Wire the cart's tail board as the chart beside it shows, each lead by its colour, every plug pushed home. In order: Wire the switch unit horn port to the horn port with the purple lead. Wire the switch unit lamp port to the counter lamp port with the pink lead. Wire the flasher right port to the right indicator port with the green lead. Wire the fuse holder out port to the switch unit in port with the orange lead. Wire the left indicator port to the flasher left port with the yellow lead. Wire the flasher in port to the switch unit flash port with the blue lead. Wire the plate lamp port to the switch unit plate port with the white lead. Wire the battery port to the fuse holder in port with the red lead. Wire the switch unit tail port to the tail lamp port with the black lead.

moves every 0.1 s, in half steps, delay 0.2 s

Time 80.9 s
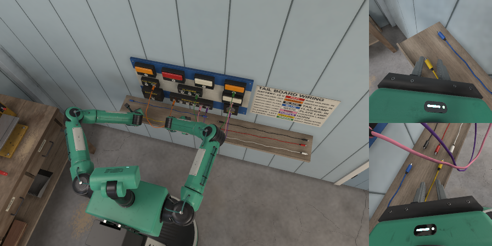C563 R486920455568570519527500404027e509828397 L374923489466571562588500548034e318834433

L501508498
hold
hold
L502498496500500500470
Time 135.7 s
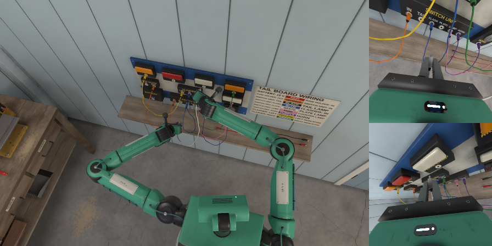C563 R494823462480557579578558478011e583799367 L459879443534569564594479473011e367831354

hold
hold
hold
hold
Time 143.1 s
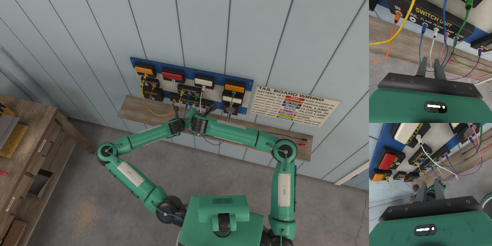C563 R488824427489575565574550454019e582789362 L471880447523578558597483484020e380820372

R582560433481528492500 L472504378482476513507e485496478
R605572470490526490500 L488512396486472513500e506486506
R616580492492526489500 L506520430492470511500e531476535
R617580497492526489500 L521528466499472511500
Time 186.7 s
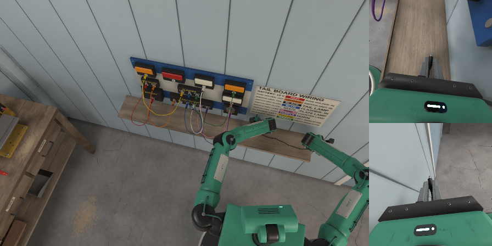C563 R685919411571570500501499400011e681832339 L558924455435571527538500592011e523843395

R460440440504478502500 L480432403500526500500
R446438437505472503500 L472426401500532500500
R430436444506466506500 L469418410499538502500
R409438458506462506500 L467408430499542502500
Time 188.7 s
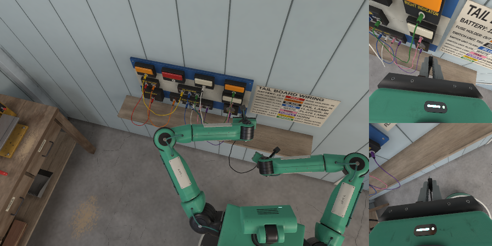C563 R573881388506586551586521453011e658808351 L548833430508570570599500489011e453785376

R454492496499488506500 L502466501500514500500
R479494498 L503482499
hold
R501498498 L502498496
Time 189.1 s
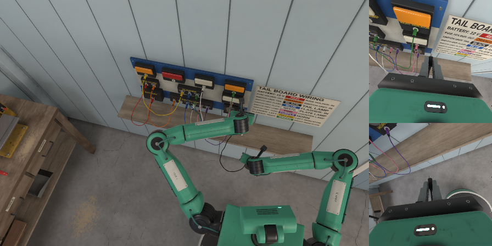C563 R556879387495587550590526465011e649809355 L548822431519571568596499473011e448785373

hold
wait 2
R502500496 L504498497
R505500496 L505498496
hold
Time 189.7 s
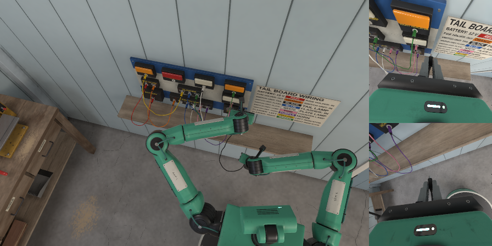C563 R555879387494586550590526465011e648809355 L548821431520570568596499473011e447785373

hold
L502498496
hold
B500502500
B500508500
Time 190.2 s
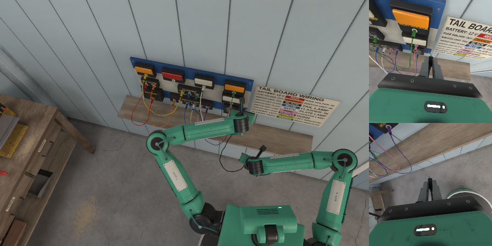C563 R556879387494586550590526465011e649809355 L548821431520570568596499473011e448785373

B500518500
B500528500
B500537500
B499545500
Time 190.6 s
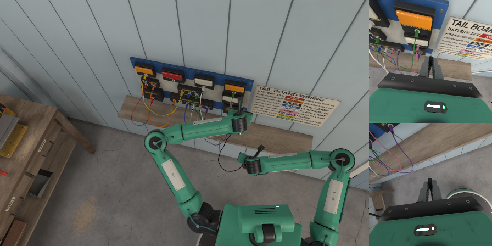C563 R552879388494586550590527465011e645809356 L545821432519570568596500473011e444785374

B499552500
B500558499
B500563499
B499566500
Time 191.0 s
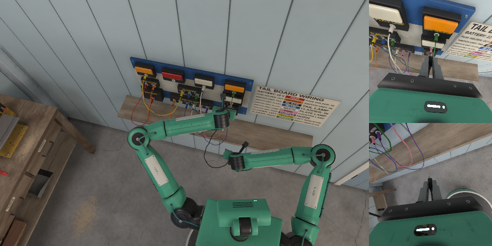C563 R535879393494586550590526465011e627809361 L527821437520570568596500473011e426785379

B499570500
B500570500
B500569500
B499568500
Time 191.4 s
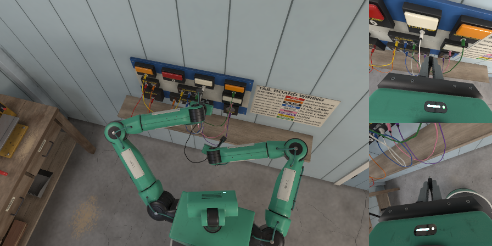C563 R504879402494586550590526465011e600809369 L496821446520570568596499472011e399785387

B499564500
B500560500
B500555500
B499548500
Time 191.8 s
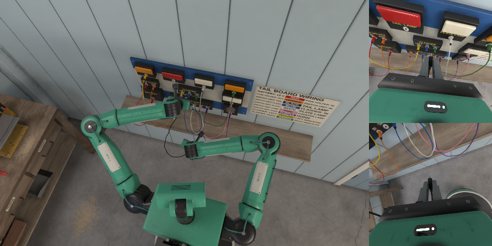C563 R476879410494586550590526465011e572809377 L469821453520570568596499473011e372785395

B499539500
B500531500
B500522500
B500512500
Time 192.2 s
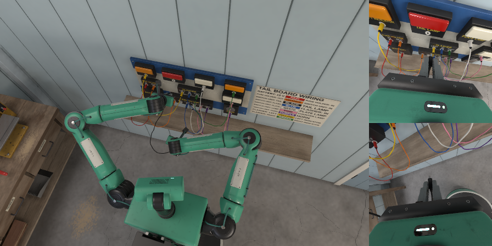C563 R458879415494586550590526465011e552809382 L450821459520570568596499472011e352785401

hold
hold
hold
hold
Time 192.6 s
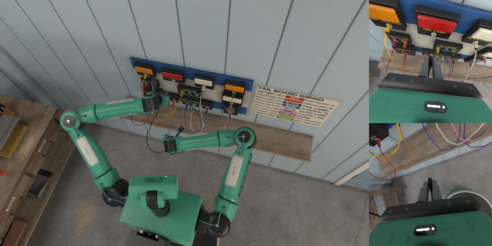C563 R454879417494586550590526465011e547809384 L446822460520570568596499472011e346785403

hold
hold
hold
hold
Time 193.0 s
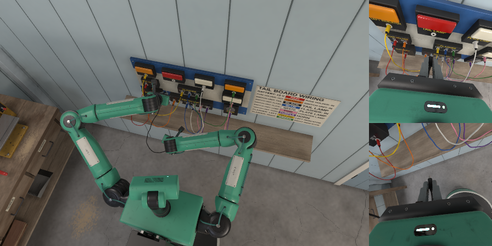C563 R453879417494586550590526465011e546809384 L446821460520570568596499472011e345785403

hold
L502498496
R504498502
R508498518503500499500 L504498502
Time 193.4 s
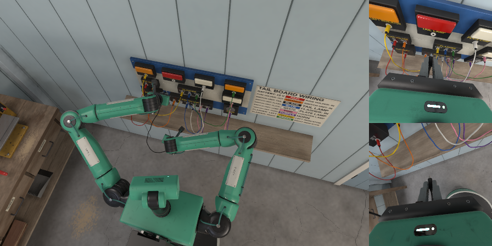C563 R454879417494586550590526465011e546809384 L446821460520570568596500472011e346785403

R514498537508500498500 L505498507
R522500564514500496500 L507498513
R529500590518500496500 L509498516
R537500613522500493500 L511498522
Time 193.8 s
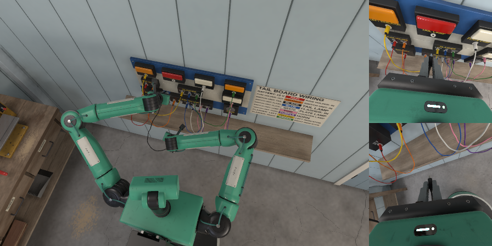C563 R455879423495585553590526466011e547810384 L447821461520570568596499473011e346785403

R540498624524500493500 L512496525
R543500627524500493500 L511496526
R534498623523500494500 L511496526
R505498605518498496500 L512498529
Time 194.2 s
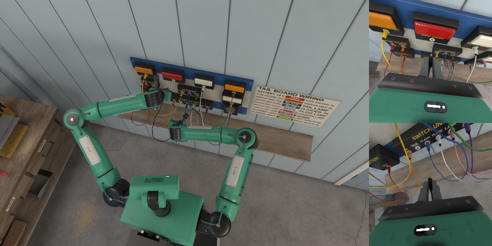C563 R463880448499576565591527470011e548812384 L449821467520571568596499473011e349786405

R478498583511498497500 L512498529
R468496555505500498500 L508496523
R472496530 L506496514
R486496509
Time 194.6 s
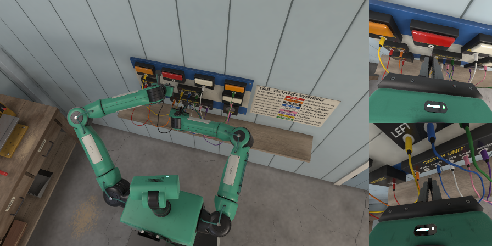C563 R462880469501569573592527473011e542816387 L451821474520571568596500473011e352787407

hold
hold
R499498497
hold
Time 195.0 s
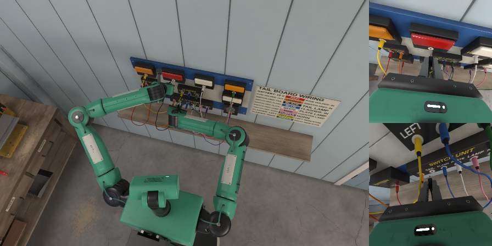C563 R460880472501568573592527473011e538817389 L451821475520570568596499472011e353787408

hold
R499498497 L501498498
hold
hold
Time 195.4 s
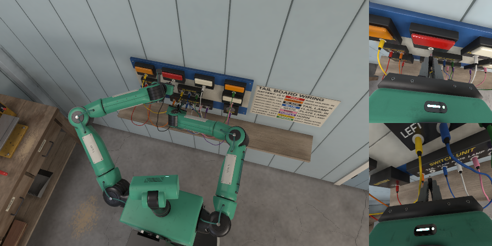C563 R459880472501568573592528473011e538817389 L451821475520570568596499473011e353787408

hold
hold
hold
hold
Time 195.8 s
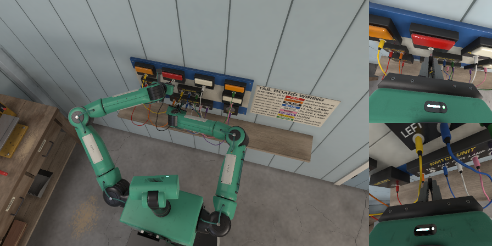C563 R459880472501568573592528473011e538818389 L451821475520570568596499473011e353787408

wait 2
R503512504503500499500 L503510504e506516506
R503526511 L506524510502502501500e509522509
R504540518 L508540518e510524515
R506540523503498499500 L510544524e511520517
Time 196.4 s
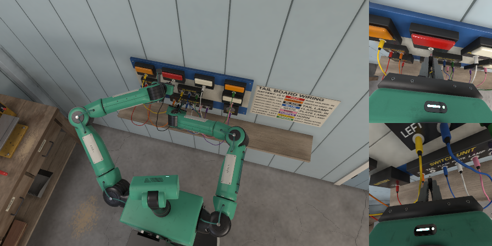C563 R459881472501568574592527473011e537818389 L451822476520570568596499473011e353788408

R506536523 L510540524502502501500
R507526524503500499500 L510526524
R507512522 L509512521
R505502516 L508502515
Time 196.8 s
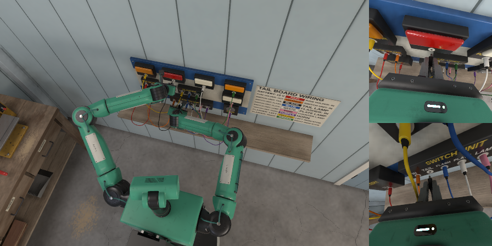C563 R460890477501567574593527474011e535825390 L453831481520570569596500471011e355792411

R507496513 L508498511
R506496510 L506496510
R507496513 L508496511
R508496515 L509496514
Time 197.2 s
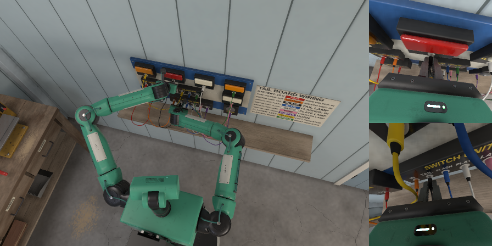C563 R461892481501567575593527474011e534827391 L454833485520570569596501471011e357793413

R507496517 L508496515
R507496520 L508496515504500497500
L508496511
hold
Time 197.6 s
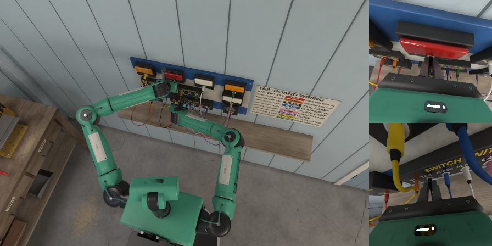C563 R461892483501567574593527474011e533827391 L454833487520571568596501471011e359794414

hold
hold
hold
hold
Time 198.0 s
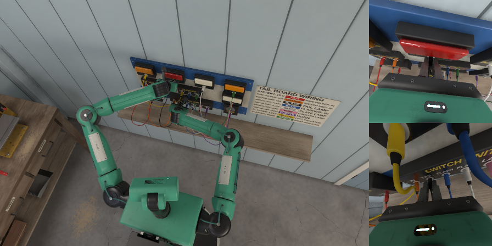C563 R461892483501568574593527474011e533828391 L454833487520571568596501472011e359794414

R503498506 L504496505503502499500
R502498501501500498515 L501498498502502501514
R501498498500500500509 L501498498500500500509
hold
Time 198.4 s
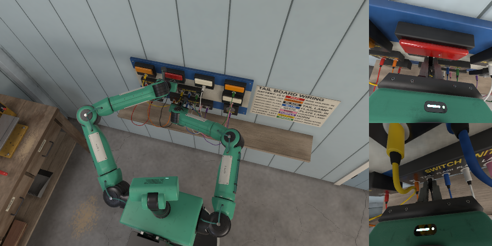C563 R461892483501567574593527474012e533828391 L454833487520571568596501471012e359794414

hold
R499492493 L499490490
R499486486 L497486485
R495476475 L494476474
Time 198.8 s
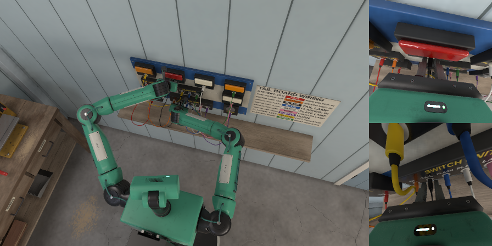C563 R461892483501567574593527474020e533827391 L454833488520571568596501472020e359794414

R489462453 L487462452
R482452431 L480450432
R478458406 L469456406e457476466
R476472389 L458470389e447480460
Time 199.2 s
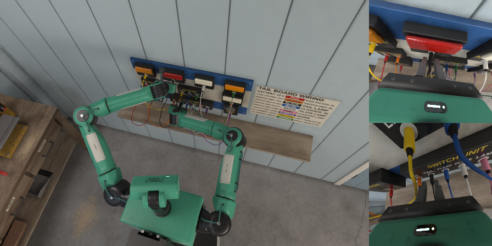C563 R460886476501567574593527474020e535824390 L452828480520571568596500471020e356792411

R476476380501500498500 L453480381e440488459
R479470379500500496520 L449486384502500501520e440496459
R492448389501500494500 L446488398503500499500e439504461
R504422404501502489500 L444488418505500498500e441512462
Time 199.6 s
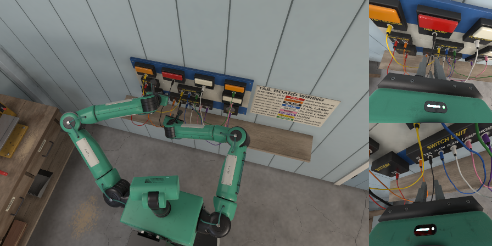C563 R455879453502567574593526474020e539816388 L444822457520570568596501471020e344788402

R517400425503502486500 L450488446505500498500
R526388444504502484500 L452490467505498498500
R531380455502502483500 L454490480508498498500
R532378458502504483500 L455490483508500498500
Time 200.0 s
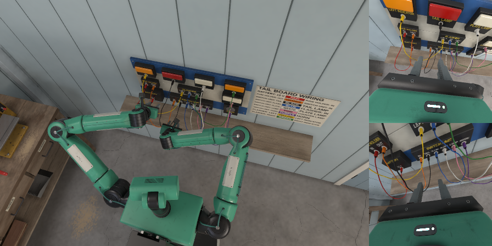C563 R455865436506565576595520474040e540802384 L433820442521567571596501471040e331790393

R533376456505504482500 L453490482508500498500
R530378457505502482500 L455490483508500498500
R527392462504502484500 L461490484508500498500
R526406469503502486500 L468492487508500498500
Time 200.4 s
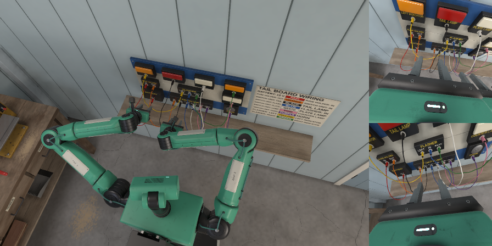C563 R463836426516561578596508473040e543785374 L422818438522562575596500472040e321796387

R519432476503502490500 L476494489
R513456484501502494500 L486496492503498499500
R506478492 L494496494
R505490496
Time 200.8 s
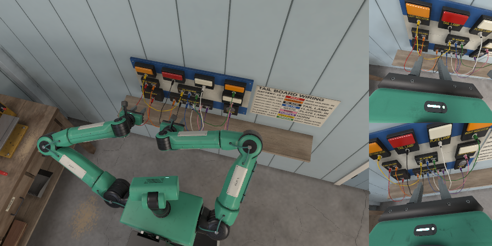C563 R467819420522557579596501473040e546775365 L415816436523558578596500472040e314803382

L501498498
hold
hold
hold
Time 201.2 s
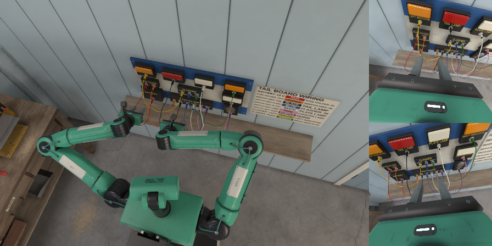C563 R468817420523557579596500472040e546773364 L415817436523558579596500472040e313803381

hold
hold
hold
hold
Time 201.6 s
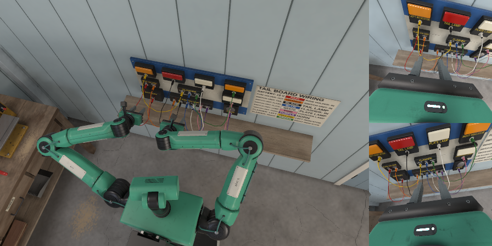C563 R468817420523557579596500472040e546773364 L415817436523558579596500472040e313804381

hold
hold
hold
hold
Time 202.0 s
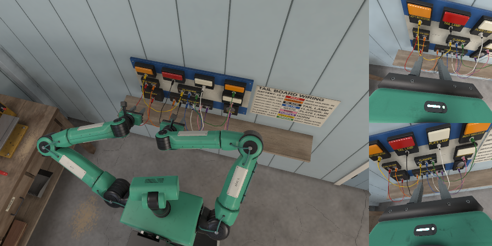C563 R468817420523557579596500472040e546773364 L415817436523558579596500472040e313804381

hold
hold
hold
hold
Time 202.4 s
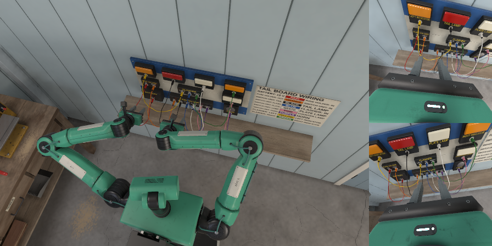C563 R468817420523557579596500472040e546773364 L415817436523558579596500472040e313804381

done
